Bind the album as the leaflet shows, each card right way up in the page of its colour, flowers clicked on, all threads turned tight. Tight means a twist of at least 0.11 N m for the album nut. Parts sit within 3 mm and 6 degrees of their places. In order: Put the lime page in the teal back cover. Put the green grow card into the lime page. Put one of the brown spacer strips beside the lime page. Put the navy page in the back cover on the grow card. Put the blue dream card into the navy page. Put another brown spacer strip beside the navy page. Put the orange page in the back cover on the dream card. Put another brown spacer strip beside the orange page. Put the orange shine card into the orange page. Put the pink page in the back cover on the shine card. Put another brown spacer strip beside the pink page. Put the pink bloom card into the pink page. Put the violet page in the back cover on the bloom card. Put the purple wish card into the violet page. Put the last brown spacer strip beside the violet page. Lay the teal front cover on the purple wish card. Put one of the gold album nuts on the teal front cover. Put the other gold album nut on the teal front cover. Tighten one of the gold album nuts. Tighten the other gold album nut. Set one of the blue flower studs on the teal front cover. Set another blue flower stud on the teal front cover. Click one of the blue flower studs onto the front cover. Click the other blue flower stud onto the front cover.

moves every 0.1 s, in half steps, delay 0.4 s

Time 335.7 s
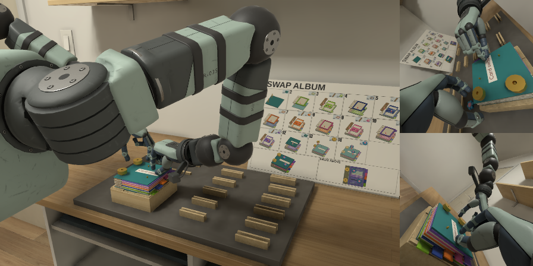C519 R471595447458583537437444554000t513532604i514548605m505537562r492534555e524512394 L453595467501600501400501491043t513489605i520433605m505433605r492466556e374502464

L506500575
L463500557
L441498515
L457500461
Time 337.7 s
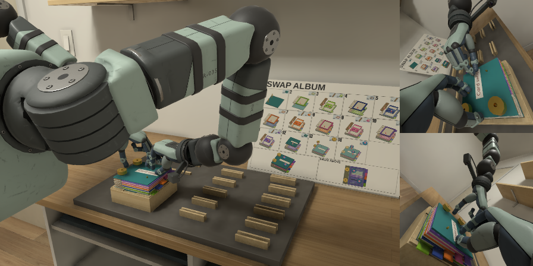C519 R471595447458583538437444554000t513532604i514548605m505537562r492534555e524512394 L458595457501600501400501491043t513488605i520433605m505433605r492466556e380501464

L494498425e506492496
L533500438
L558500474
L548498498
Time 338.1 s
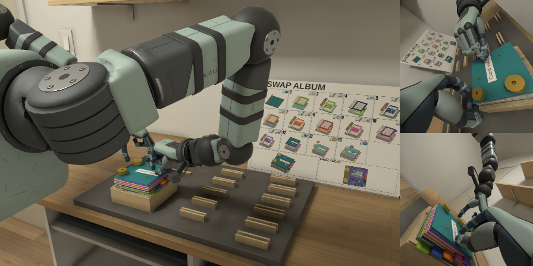C519 R471595447458583537437444554000t513532604i514548605m505537562r492534555e524512394 L453596467501600501400501491043t513489605i520433605m505433605r492466556e374503465

hold
hold
hold
Rt498484503 L498500500
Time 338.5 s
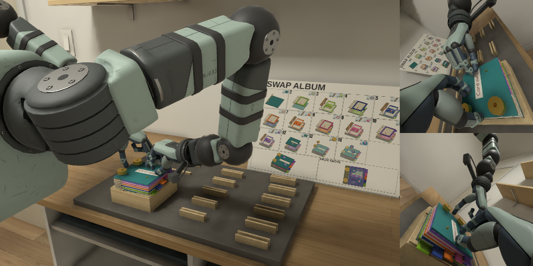C519 R471595447458583538437444554000t513532604i514548605m505537562r492534555e524512394 L458595457501600501400501491043t513488605i520433605m505433605r492466556e380501464

hold
hold
Rt498483502 L498500502
hold
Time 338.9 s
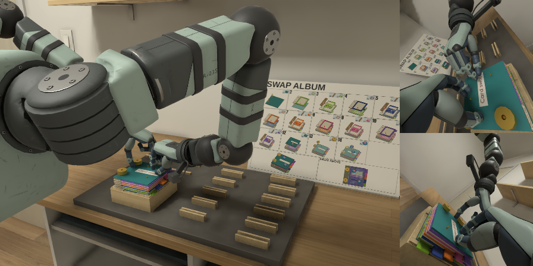C519 R471595447458583537437444554000t513532604i514548605m505537562r492534555e524512394 L461595457501600501400501491042t513488605i520433605m505433605r492466556e382502463

hold
hold
hold
hold
hold
